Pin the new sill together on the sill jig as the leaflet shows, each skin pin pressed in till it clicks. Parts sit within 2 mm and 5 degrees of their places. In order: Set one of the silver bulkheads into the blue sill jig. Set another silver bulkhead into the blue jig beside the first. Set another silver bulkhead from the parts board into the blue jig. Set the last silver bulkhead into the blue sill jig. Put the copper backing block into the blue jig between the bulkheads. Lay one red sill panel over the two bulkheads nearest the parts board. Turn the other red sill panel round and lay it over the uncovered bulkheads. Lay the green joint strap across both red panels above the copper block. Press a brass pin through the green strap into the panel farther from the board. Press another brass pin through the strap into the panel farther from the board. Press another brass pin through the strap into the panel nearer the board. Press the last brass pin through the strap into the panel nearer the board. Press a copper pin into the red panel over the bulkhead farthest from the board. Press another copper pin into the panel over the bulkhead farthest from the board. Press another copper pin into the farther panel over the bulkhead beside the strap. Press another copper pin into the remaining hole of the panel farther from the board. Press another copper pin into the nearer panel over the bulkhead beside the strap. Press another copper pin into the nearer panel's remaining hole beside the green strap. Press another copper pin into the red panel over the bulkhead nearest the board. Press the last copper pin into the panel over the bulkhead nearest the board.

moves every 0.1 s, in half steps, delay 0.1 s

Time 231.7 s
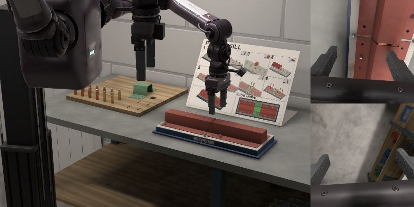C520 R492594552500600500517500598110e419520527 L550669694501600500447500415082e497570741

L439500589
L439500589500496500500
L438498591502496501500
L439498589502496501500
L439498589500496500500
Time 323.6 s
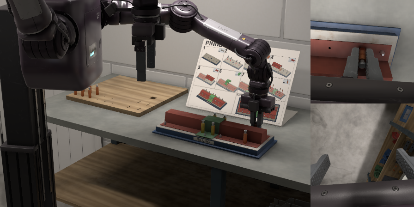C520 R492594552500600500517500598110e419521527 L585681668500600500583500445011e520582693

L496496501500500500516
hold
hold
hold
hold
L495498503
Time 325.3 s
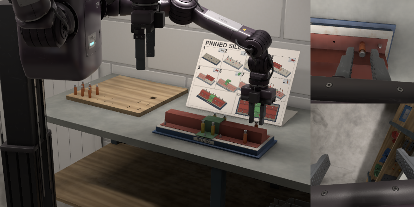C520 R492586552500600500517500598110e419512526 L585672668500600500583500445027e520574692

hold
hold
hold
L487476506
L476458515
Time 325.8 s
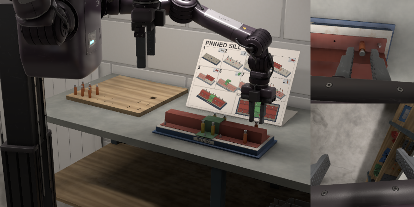C520 R492586552500600500517500598110e419512527 L585672668500600500583500445027e520573695

L451458534
L426468553
L412478564
L407490564
L408498562e451488591
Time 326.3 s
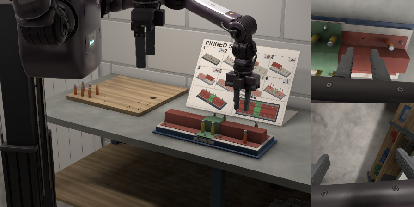C520 R492585552500600500517500598110e419512527 L568663680500600500584500445027e511566724

L408500562
L406502562
L405504564
L407502564
L407502564
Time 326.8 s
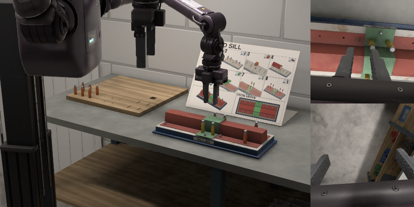C520 R492586552500600500517500598110e420511526 L543664697500600500583500445027e491566747

L407502564
L407502564
L407502564
L408502562e387520537
L408502562e379526523
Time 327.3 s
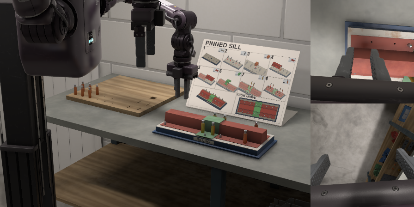C520 R492585552500600500517500598110e420511527 L517664715500600500583500445027e461570760

L406502562e377514515
L406502562500502500500e379492502
L407502564e384474494
L407500564e388466482
L407500564e392468471
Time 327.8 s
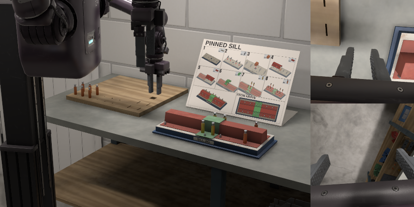C520 R492585552500600500517500598110e420511527 L491665732500600499583500444027e426567759

L410502563e397474462
L408502562e406474454
L406502562e413468450
L406502562e441446455
L408502562e472420463
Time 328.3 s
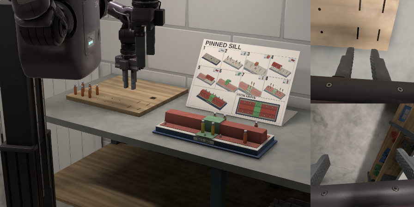C520 R492585552500600500517500598110e420511527 L466666750500600499583499444027e401556747

L407504564e495412469
L409502565e510418476
L410502563e524430485
L410506561e535444497
L416510559e544462508
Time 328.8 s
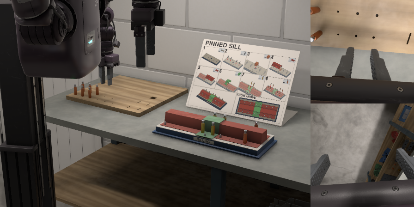C520 R492585552500600500517500598110e420511527 L440667767500600499583500444027e405536742

L429512548502500501500e546476515
L446514535e541490518
L465516522e530502518
L481516513e518508514
L490510505e510506508
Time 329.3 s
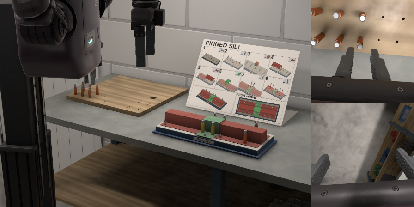C520 R492585552500600500517500598110e420511527 L425671778500600500583500444027e415533746

R497500497
hold
hold
hold
hold
L501500496
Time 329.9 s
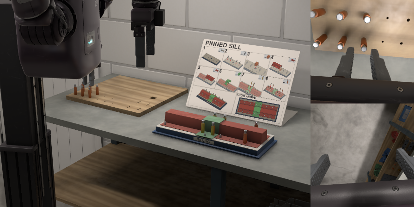C520 R492585552500600500517500598110e420511527 L424672778500600500583500444027e415534746

hold
L501500496
hold
hold
hold
L498514499
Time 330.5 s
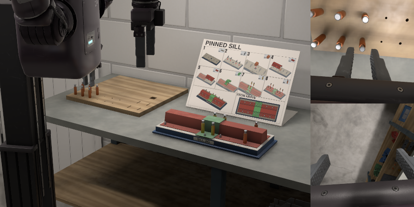C520 R492585552500600500517500598110e420511527 L425672778500600500583500444027e415534747

L500530500
L502542501501502498500
L499544502
L497534501
L498520499
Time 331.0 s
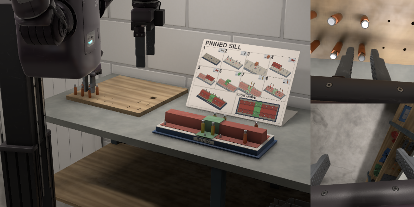C520 R492585552500600500517500598110e420511527 L425682778500600500582500443027e417542751

hold
hold
L499498497500500500473
hold
hold
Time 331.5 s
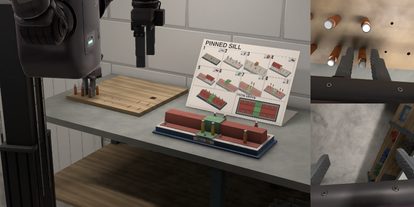C520 R492585552500600500517500598110e420511527 L425684778500600500583500443027e417543752

hold
hold
hold
hold
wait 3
L498484499
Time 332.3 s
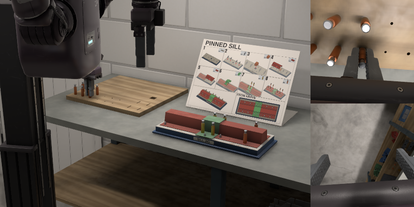C520 R492585552500600500517500598110e420511527 L425684778500600500583500443011e417543752

L499466497
L506456489e490464480
L520452479e504458482
L542460457e523456487
L564472439e538462493
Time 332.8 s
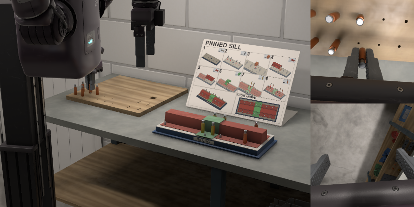C520 R492585552500600500518500598110e420511527 L429674775500600500583500444011e419533748

L576480428e539472498
L579486425
L580488423
L578490422
L578490422
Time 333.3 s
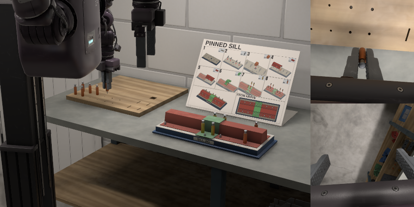C520 R492585552500600500517500598110e420511527 L451669755500600500583500444011e426529748

L579490425e517524518
L580490423e522534524
L580490423500498500500e534542530
L579490425e546552532
L579490425e555562533
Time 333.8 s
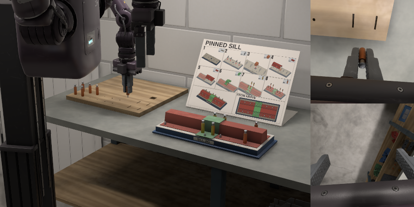C520 R492585552500600500517500598110e420511527 L474667734500600500583500444011e434539755

L580490423e566572530
L580490423e576582525
L577492424e583588517
L579490425e589594504
L578490422
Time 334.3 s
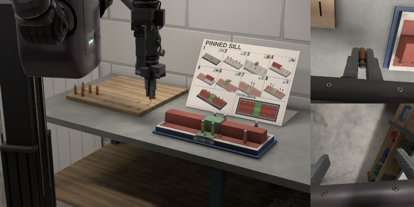C520 R492585552500600500517500598110e420511527 L497664714500600500583500444011e455562761

L575490426
L565490435
L554494444e574550467
L551494447e573524465
L559492442499498497500e580506455
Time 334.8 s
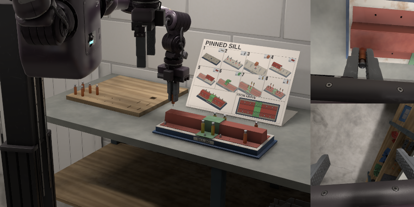C520 R492585552500600500517500598110e420512527 L516662696500600500583500444011e478580753

L568490434e588496445
L576490428500500500500e594486432
L579490425e590480424
L580490423e581474419
L578494422e575464411
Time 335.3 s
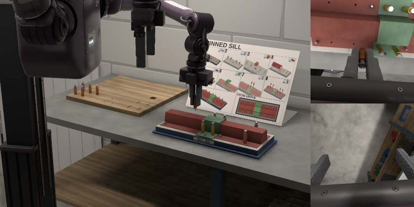C520 R493586552500600500518500598110e420512527 L537660677500600500583500445011e502575735

L576504424e567462406
L574518428e558466399
L564534441e543484407
L548548457e529512425
L525552475e517526449
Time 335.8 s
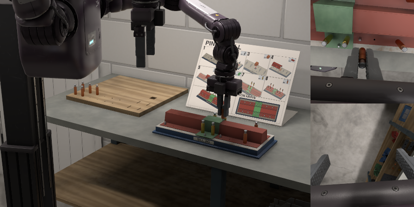C520 R492585552500600500517500598110e419512527 L558666659500600501583501445011e516570711

L509544490
L501530498
L496522501
L497510501
hold
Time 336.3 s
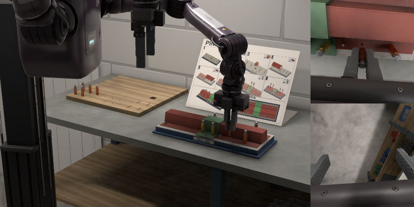C520 R492585552500600500517500598110e419512527 L561675656500600500583500445011e517574707

hold
hold
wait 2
L497498503
L496498505
L497498503
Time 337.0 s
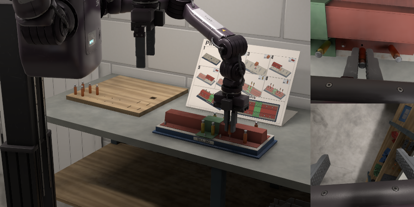C520 R492586552500600500517500598110e419512527 L561675656500600500583500445011e517574707

hold
hold
L497502501
L497506501
L497510501
L499510502
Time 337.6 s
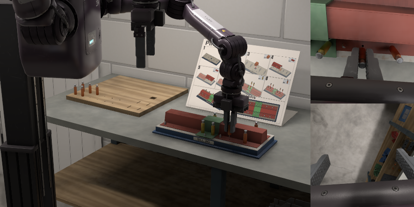C520 R492586552500600500517500598110e419511527 L561677656500600500583500445011e517575707

L499512502
L497516501
L497518501
L497522501
L497522503
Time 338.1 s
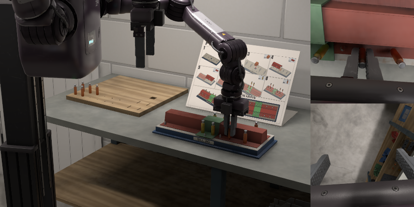C520 R492585552500600500517500598110e420511527 L561679656500600500583500445011e517576706

L497526503
L497526503
hold
L497510503
L497504503
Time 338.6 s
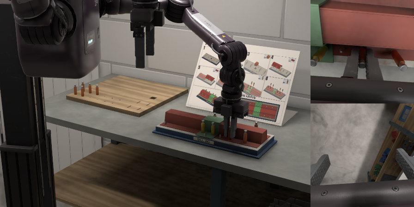C520 R492586552500600500517500598110e420511527 L561681656500600500583500445011e517577705

L497498503
L497496503
L497494501
hold
hold
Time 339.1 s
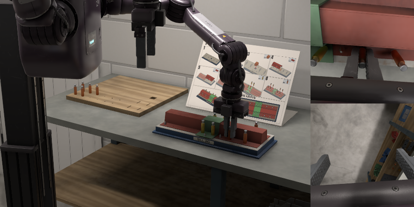C520 R492586552500600500518500598110e419512527 L561681656500600500583500445011e517577706

hold
L497494501500500500516
hold
hold
hold
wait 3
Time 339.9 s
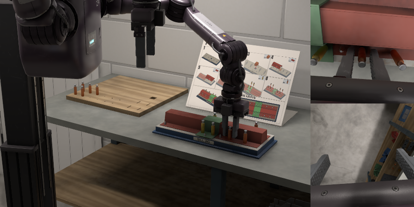C520 R492585552500600500517500598110e419511527 L561680656500600500583500445027e517576706

hold
hold
hold
hold
hold
L497476503
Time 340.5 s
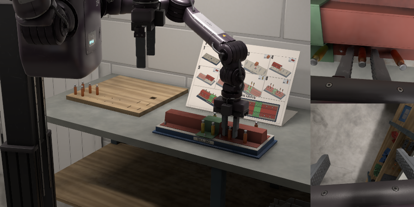C520 R492586552500600500517500598110e419511527 L561680656500600500583500445027e517577706

L497452503
L492436506
L482432515
L465444535e486468548
L448464557e474476567
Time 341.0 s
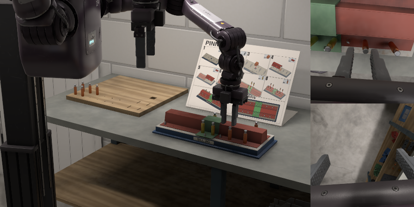C520 R492586552500600500517500598110e419512527 L558666658501600500583500445027e515568715

L433484571e462486578
L426496577
L425502581
L426502577
L424504576
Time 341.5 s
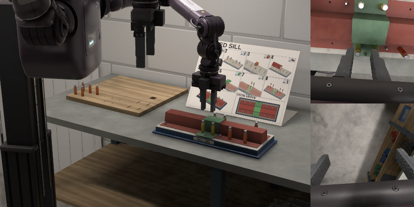C520 R492585552500600500518500598110e419512527 L539663678500600500583500445027e500567738

L424502576
L426502579
L426502579
L424502578
L424504578
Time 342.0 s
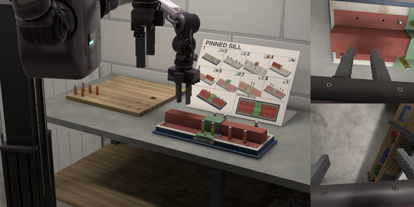C520 R492585552500600500517500598110e419512527 L519664700500600500583500445027e474569756

L424504578
L426502577
L427502575
L424502576
L424502578
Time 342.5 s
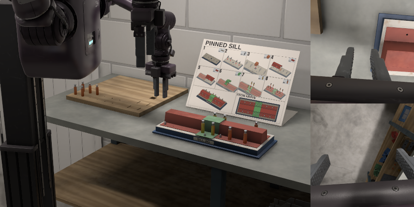C520 R492585552500600500517500598110e420512527 L498665721500600500583500445027e439570762

L424502578
L426500577502502501500
L426500577e402484466
L424502576e410486460
L425504574e421478457
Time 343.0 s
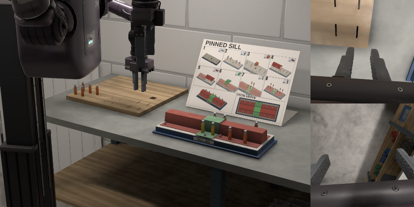C520 R492585552500600500517500598110e420511527 L477666743500600500583500444027e409565752

L425504574e450450465
L424502576500500500500e477424474
L426500577e496414480
L426500577e511422487
L426502577e525432494
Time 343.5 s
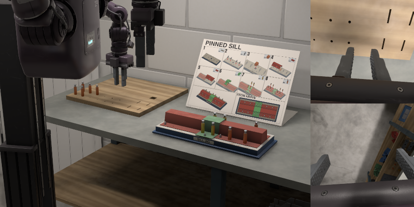C520 R492585552500600500517500598110e420511527 L456667764500600500583500444027e403547745

L424502576e536442499
L428504573e545452504
L433506569e547468511
L444512555e532492512
L459516541
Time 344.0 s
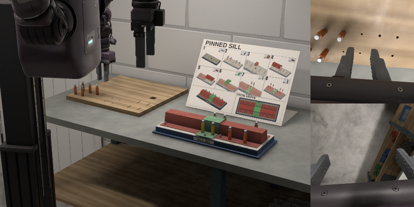C520 R492585552500600500517500598110e420511527 L437668784500600500583500444027e414537747

L475518525
L486518510
L493512502
hold
hold
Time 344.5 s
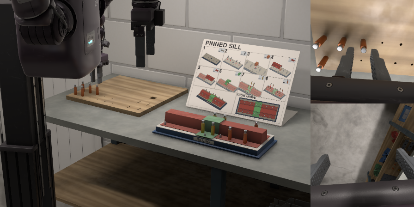C520 R492585552500600500517500598110e420511527 L432673789500600500583500444027e414540749

L499498497500502500500
hold
hold
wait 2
L499498497
L499498496
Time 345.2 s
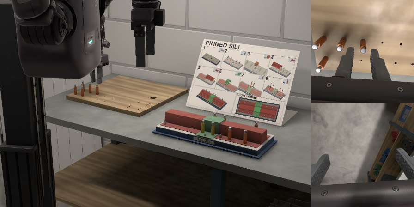C520 R492585552500600500517500598110e420511527 L432673789500600500582500443027e415540749

hold
hold
hold
L499514497
L499530497
L499540497
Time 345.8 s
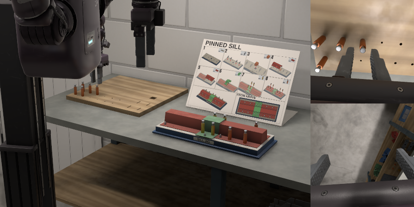C520 R492585552500600500517500598110e420511527 L432675788500600500582500443027e415542751

L500542500
L498532499
L498518499
L499508497
hold
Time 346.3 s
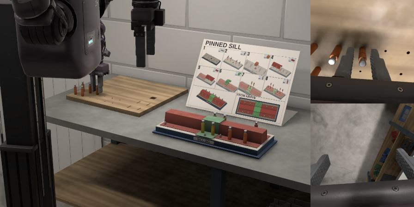C520 R492585552500600500517500598110e420511527 L432684788500600500582500443027e417548754

hold
L498498499500500500473
hold
hold
hold
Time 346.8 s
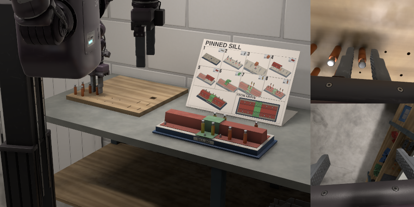C520 R492585552500600500517500598110e420511527 L432684788500600500582500443023e418548754

hold
hold
hold
hold
L497482497
L499466497e483478486
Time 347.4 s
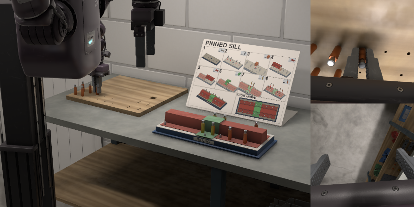C520 R492585553500600500517500598110e420511527 L432683788500600500582500443011e417547753

L507456492e483470482
L520454479
L543460459
L567470444
L579480433
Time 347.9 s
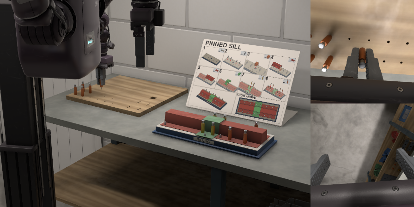C520 R492585552500600500518500598110e420512527 L442672780500600500582500443011e415538749

L584486429e507498504
L584488429e510508509
L582490430e518512514
L580490429500498500500e526518517
L584490429e533524521
